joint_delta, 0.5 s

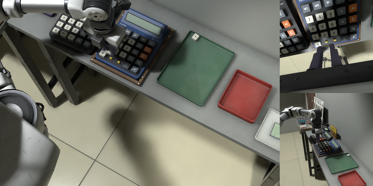R joints -70 93 78 131 79 97 113, 592 27 86, -1 0 -100, 10 -100 0, 19. Torso joints 554. Camera 162 -487 1278, 28 28 -92, 59 -81 -6

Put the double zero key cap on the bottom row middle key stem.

R497486529508529487497481
